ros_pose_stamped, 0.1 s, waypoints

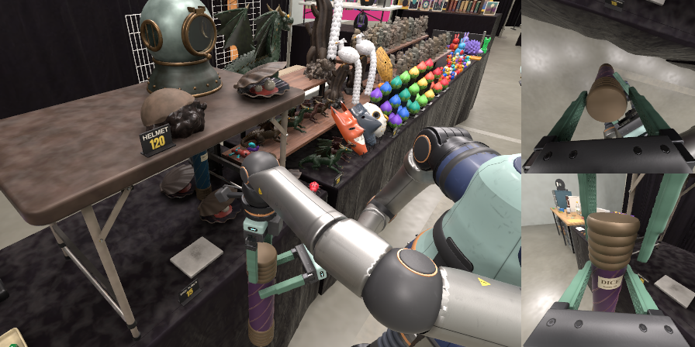R 466 -97 965, 95 16 -25, 16 -99 -4, 58. L 466 -102 1020, 0 1 -100, -42 -91 -1, 77. Camera 501 352 1542, -6 -83 -55, -100 8 0
right_pose: {position: {x: 0.4661, y: -0.0965, z: 0.9648}, orientation: {x: -0.789, y: -0.052, z: -0.609, w: 0.064}}
right_gripper: {position: 0.0576}
left_pose: {position: {x: 0.4658, y: -0.1025, z: 1.0203}, orientation: {x: -0.977, y: 0.213, z: 0.002, w: 0.004}}
left_gripper: {position: 0.0774}

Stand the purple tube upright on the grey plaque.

right_pose: {position: {x: 0.4671, y: -0.0985, z: 0.9639}, orientation: {x: -0.788, y: -0.055, z: -0.610, w: 0.065}}
right_gripper: {position: 0.0472}
left_pose: {position: {x: 0.4664, y: -0.1013, z: 1.0211}, orientation: {x: -0.974, y: 0.224, z: 0.005, w: 0.000}}
left_gripper: {position: 0.0800}
